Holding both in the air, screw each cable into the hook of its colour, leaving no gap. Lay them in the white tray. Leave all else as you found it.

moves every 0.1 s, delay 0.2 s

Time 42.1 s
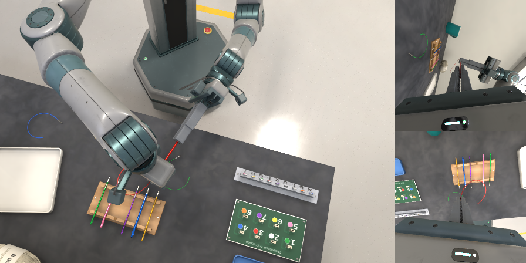C571 R475690289500600500415500552002e425637357 L489689313448500415548417471004e549726443

L500499502538501562500e504498498
L500498502538500563500e501498499
L500498502539500563500e497499500
L500499503539500563500e497500500
L500499503539500563500e499499499
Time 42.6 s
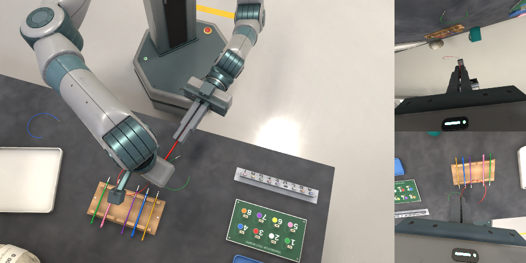C571 R475690289500600500415500552002e425637357 L489689313448500415585502448004e549726443

L501499502538500562500e502499499
L501499502536500559500e504498498
L501499502533500555500e503498498
L500499502528500545500e500499499
L500498502521500535500e500498498
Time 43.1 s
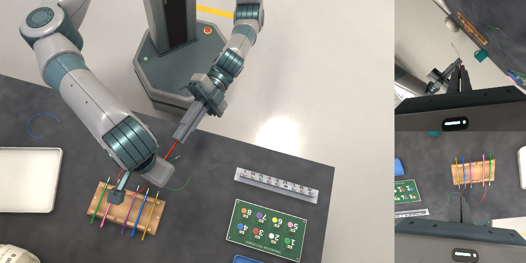C571 R475690289500600500415500552002e425637357 L489689313448500415545585472004e549726444

L500498502514500522500
L500498501507500512500
hold
L501499501501500502500
L501499502
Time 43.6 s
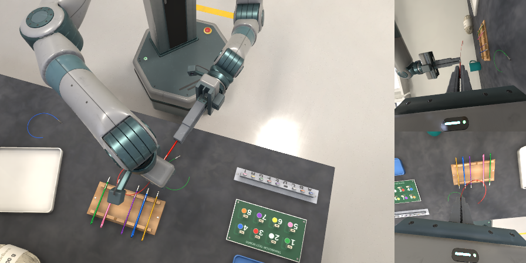C571 R475690289500600500415500552002e425637357 L489689313448500415502600499004e549726444

hold
hold
L500499501
L499499499
L498499497
L497499496
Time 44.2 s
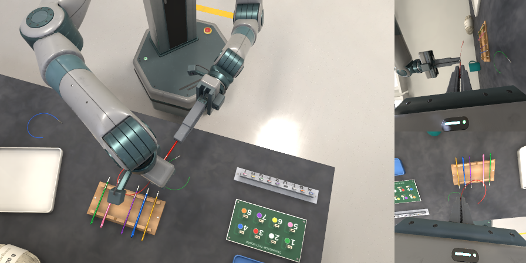C571 R475690289500600500415500552002e425637357 L489690313448500415500600500004e548726444

L497499496
L498499497
L498499497
hold
L498498499
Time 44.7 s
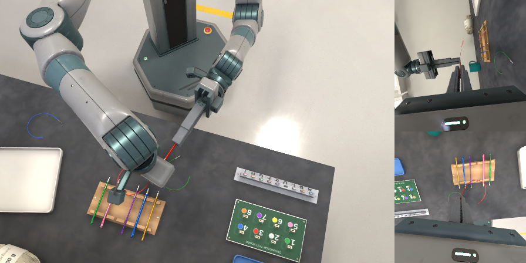C571 R475690289500600500415500552002e425637357 L488690311448500415500600500004e548725442

L499498499500500501500e507494495
L499498499e510493494
L499498499e513493493
L499498499e510493494
L499498499e506494495
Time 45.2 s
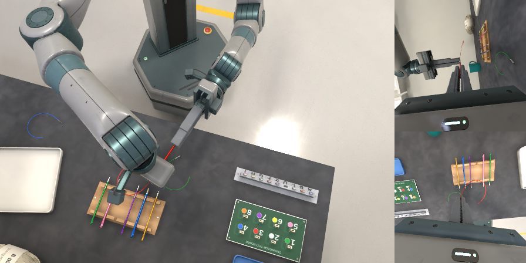C571 R474690289500600500415500552002e425637357 L487690310448500415500600500004e549724441

R500498502 L500498502e499499499
Le497500500
hold
hold
R501499502
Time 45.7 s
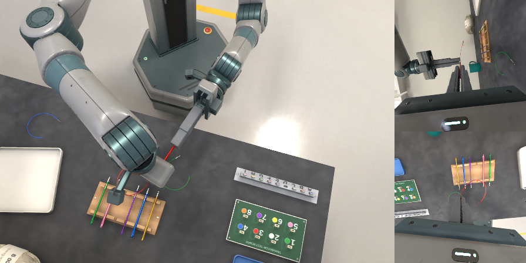C571 R474690289500600500415500552002e425637357 L487690310448500415500600500004e551723441

hold
L501499502497500494500
L500498502486500478500
L501498501476500461500
L501498501468500449500
L501499502465501443500
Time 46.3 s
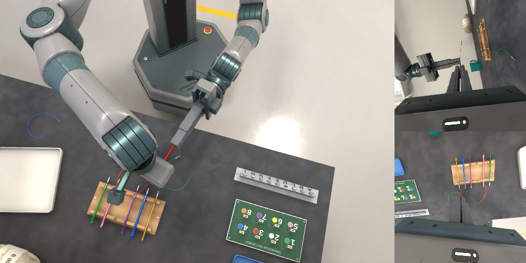C571 R474690289500600500415500552002e425637357 L487690310448500415511599493004e552723441

L500499502464501441500e536475488
L500499502463501440500e523482491
L500499502463500440500e512489494
L500499502463500441500e505495497
L500498502463500441500e502497498
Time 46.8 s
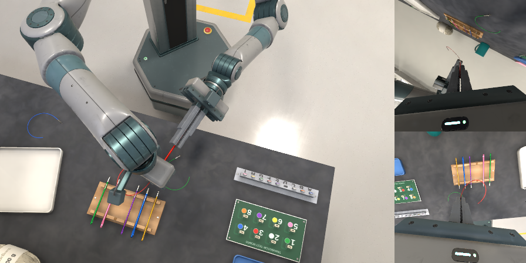C571 R475690289500600500415500552002e425637357 L488690310447500415574550454004e565716437

L500498502463500441500e501497498
L500498501463500440500e501497498
L500499501463500440500e501497498
L500499501463500440500e500497498
L500499502463500440500e500497498
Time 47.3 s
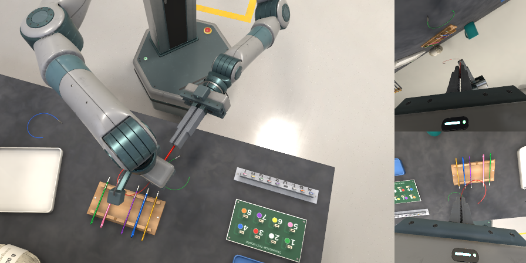C571 R474690289500600500415500552002e425637357 L488690310447500415577458452004e566715436

L500498502463500440500e500497498
L500498502463500440500e501497498
L501499502463500440500e501498499
L501499502462500440500e501498499
L501499502462500440500e501499499
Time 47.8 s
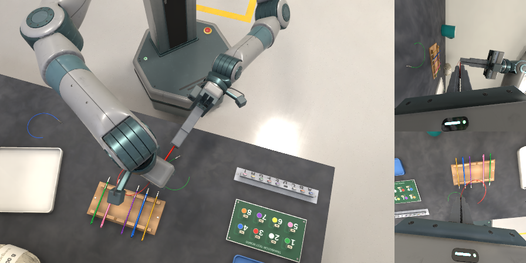C571 R474690289500600500415500552002e425637357 L487690310447500415515402490004e567714436

L501499502462499440500e501499499
L501498502463499440500e501498499
L501498503466499446500e503496498
L500498503477500462500
L500499502487500479500
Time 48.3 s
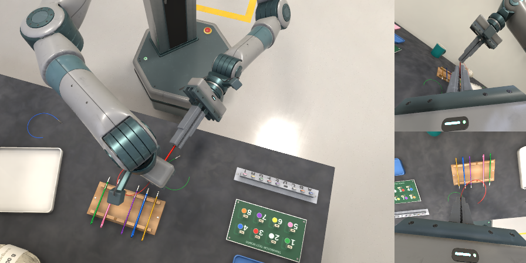C571 R474690289500600500415500552002e425637357 L488690310448500415440429537004e567715436

hold
hold
hold
hold
L502499503
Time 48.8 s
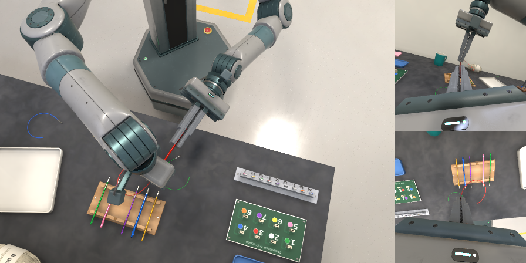C571 R475690289500600500415500552002e425637357 L488690310447500415425453547004e568713436

L502499504502500502500
L503499505506500509500
L503498506511500519500
L502498506519500531500e479519509
L502498506525500542500
L501498504531500551500
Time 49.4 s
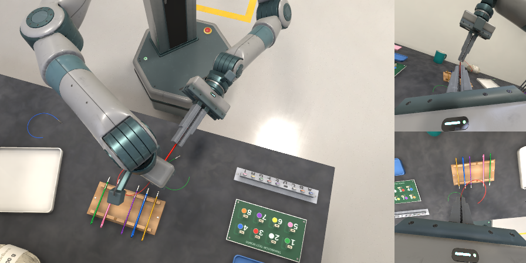C571 R475690289500600500415500552002e425637357 L488690311448500415431441542004e568715437

L501498503535500557500
L501498503537500561500e457517510
L501499503538500562500e472510507
L501499502538499562500e487504503
L501499502538500562500e497500500
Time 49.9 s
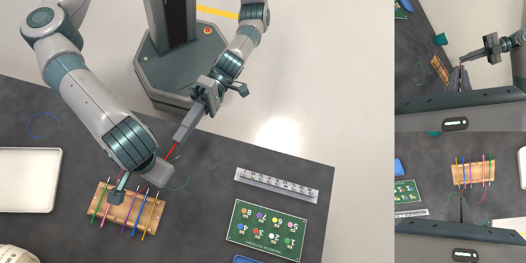C571 R474690289500600500415500552002e425637357 L489690312447500415492400505004e553724442

L501499502538500562500e496500500
L501498502538500563500e497500500
L500498503538500563500e498500499
L500498503538500562500e501499499
L501498503538500562500e503498498
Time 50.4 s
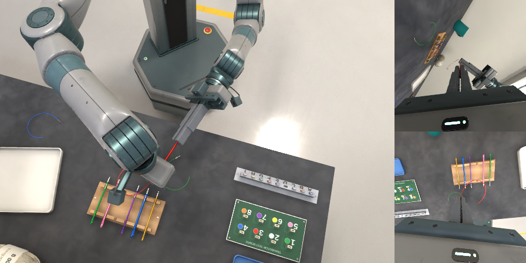C571 R475690289500600500415500552002e425637357 L489690312448500415567438459004e549726443

L501498502538500562500e504498498
L501498502539500563500e504498498
L501498502539500563500e501498498
L501498502539500563500e498499499
L501498502538500562500e498499500
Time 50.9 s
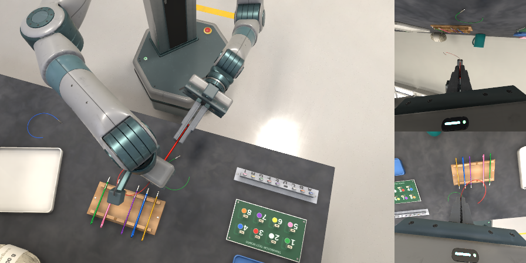C571 R474690289500600500415500552002e425637357 L489690313448500415581532450004e549726443

L500499502536500559500e500499499
L500499502533500554500e503498499
L501499502527500544500e506498498
L501498502521500534500e503498498
L500498502513500522500
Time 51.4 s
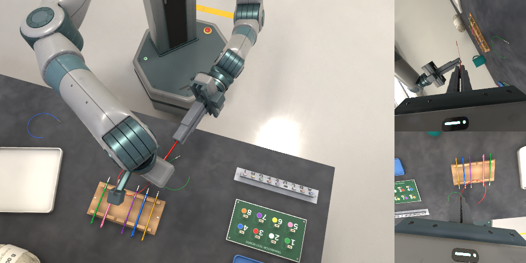C571 R474690289500600500415500552002e425637357 L489690313448500415525595484004e549726443

L500498502507500512500
hold
hold
hold
hold
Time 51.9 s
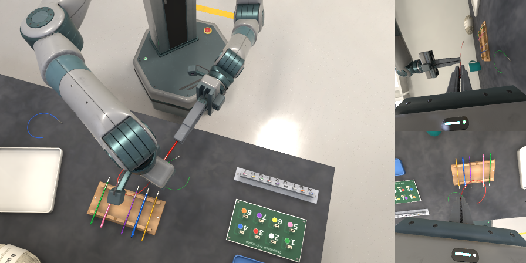C571 R474690289500600500415500552002e425637357 L489690313448500415501600499004e549726444

L499498500
L498498498
L497497496
L497498495
L497498495e503492493
L498499496e507492493
L498499498e509492493
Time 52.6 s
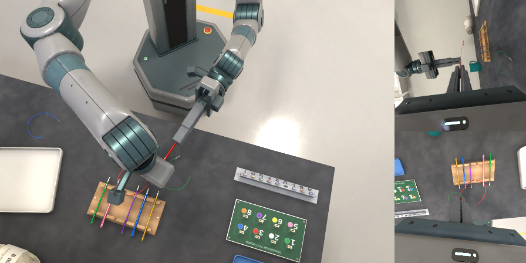C571 R474690289500600500415500552002e425637357 L489689312447500415501600499004e548725442

L499499499e510493494
hold
hold
hold
hold
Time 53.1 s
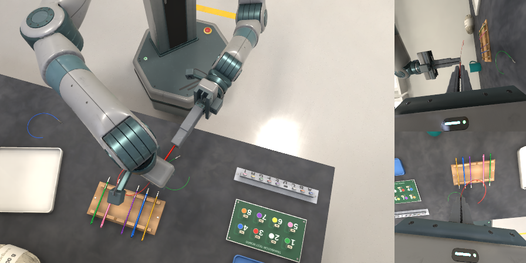C571 R475690289500600500415500552002e425637357 L488689310448500415501600499004e551723441

hold
L500498501
L500498500
hold
hold
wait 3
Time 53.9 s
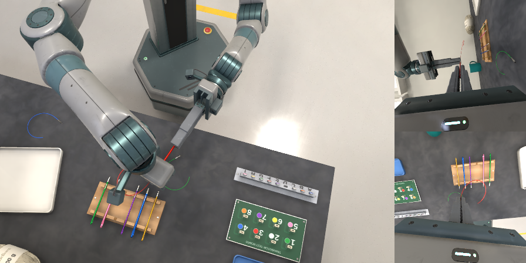C571 R474690289500600500415500552002e425637357 L488689310447500415501600499004e551723440

L500499501489500482500
L500499501478500464500e532483490
L500499501469500449500
L500499501465500443500
L500499501464500441500e535474487
L500499501463500440500e523481490
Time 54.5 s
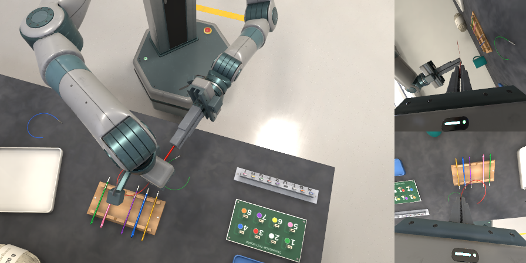C571 R474690289500600500415500552002e425637357 L487689310448500415536591478004e558720439

L500499501463500439500e512488493
L500499501463500439500e505493496
L500499501463500439500e502495497
L500499501463500439500e500497498
L500499501463499439500e499497498
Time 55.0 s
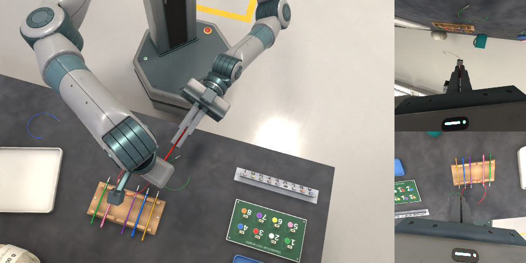C571 R474690289500600500415500552002e425637357 L487689310447500415584518448004e567714436

L500499501463499440500e499498498
L500499500463499440500e499497498
L500500500463500439500e499498498
L501499500463500439500e499498498
L501499501463500439500e499498498
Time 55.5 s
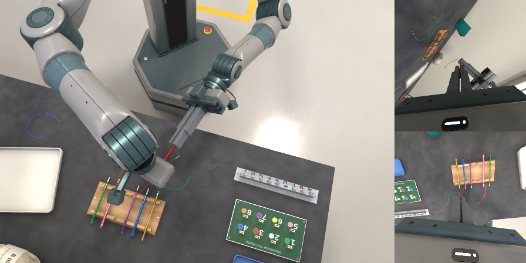C571 R474690289500600500415500552002e425637357 L487689310447500415561430462004e567714436

L501499501463499439500e499499499
L501499501462499439500e499499499
L501499502462499440500e499500500
L502499502462500440500e499500500
L502499502463500440500e499500500
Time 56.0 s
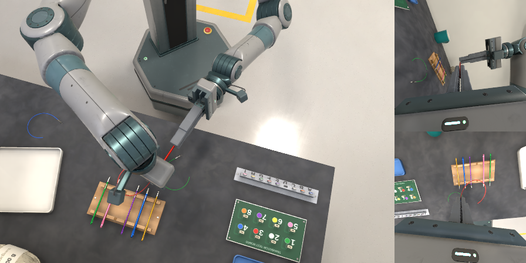C571 R475690289500600500415500552002e425637357 L487689310447500415485401509004e568713436

L502499502465499443500e501498499
L501499502474499458500
hold
hold
hold
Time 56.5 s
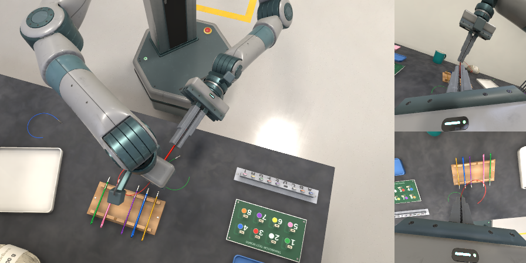C571 R475690289500600500415500552002e425637357 L487689310447500415427448545004e568713436

hold
hold
L501498502511500519510
L501498502523500538509
L501498502533500554500e459527512
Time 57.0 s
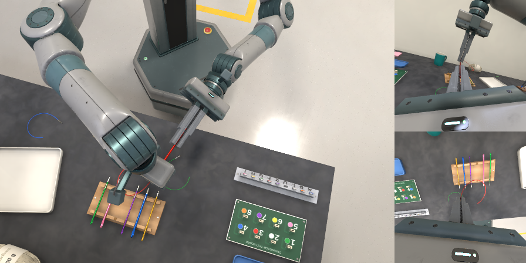C571 R475690289500600500415500552002e425637357 L488689310447500415425453546004e569712435

L500498502537499560500
L500499502538499562500e445526513
L500499502538499563500e460517509
L501500502538500563500e477508505
L501499502539500563500e491502501
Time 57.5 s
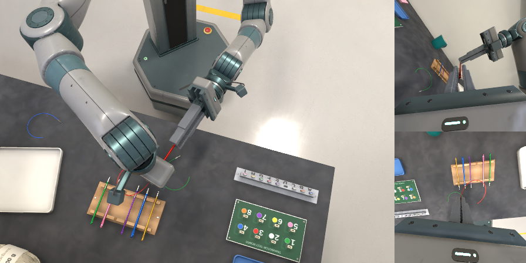C571 R474690289500600500415500552002e425637357 L488689310447501415481403511013e555721440

L501499502539500563500e498499499
L501498501539500563500e501498498
L500498501539499564500e502498498
L500498501539499564500e502498498
L500498502539500563500e502498498
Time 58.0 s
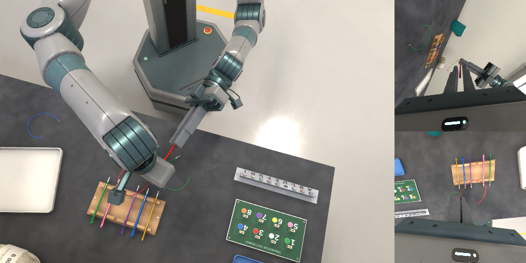C571 R475690289500600500415500552002e425637357 L488689310447500415560429462013e549724441

L501498502539500563500e502498499
L501498502539500564500e502498499
L501499502539500564500e502498499
L500499502539500564500e497499500
L500499501539500563500e496499499
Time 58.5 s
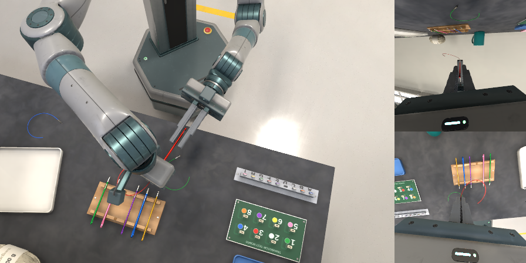C571 R475690289500600500415500552002e425637357 L488689310447500415583523449013e549724441

L500498501539500563500e497499499
L500498501539500563500e500499498
L500499502539500563500e502498498
L500499502539500563500e502498498
L501498502539500563500e503498498
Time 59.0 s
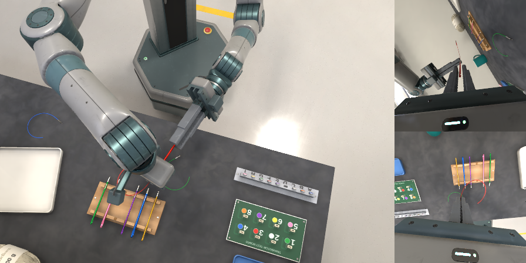C571 R474690289500600500415500552002e425637357 L488689310447500415527595483013e548724441

L501498502539500564500e502498498
L501498502539500564500e503498498
L500499502538500560500e502497498
L500499502528500544500e502497498
hold
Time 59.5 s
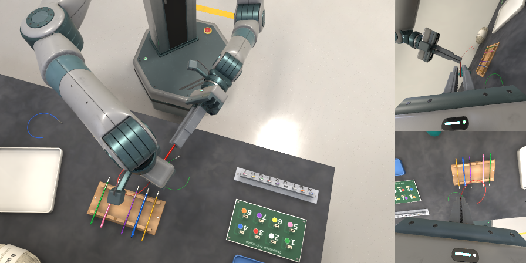C571 R474690289500600500415500552002e425637357 L488689310447500415446577533013e549724441

L500498501507500511500
L501498501502500504487
hold
hold
hold
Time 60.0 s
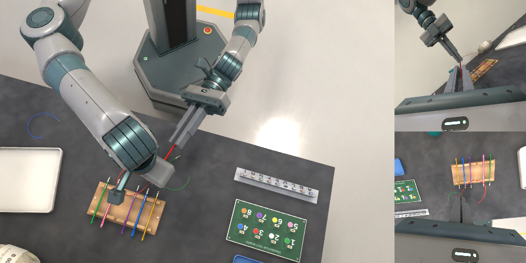C571 R475690289500600500415500552002e425637357 L488689310447500415426550546004e549724441

L500498502498500497500
L500498502487500480500
L500498502476500461500e536484490
L500499502466500446500
L501499502462500439500e550471485
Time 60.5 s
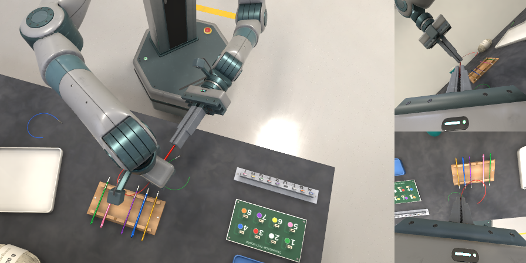C571 R474690289500600500415500552002e425637357 L488689310447500415432560542004e550723441

L501499502460500437500e540473487
L501499502460500436500e527480490
L500499502460500435500e514487494
L500499502460500435500e507492496
L500499502460500435500e504494497
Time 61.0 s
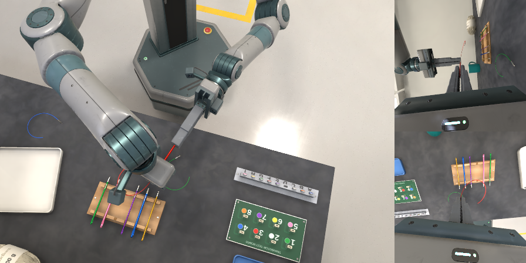C571 R475690289500600500415500552002e425637357 L488689310448500415504600497004e566715437

L501499502460500435500e503496497
L501499501460500435500e503496497
L501499501460500435500e503495497
L501499501460500435500e503495497
L501499502460500435500e503495498
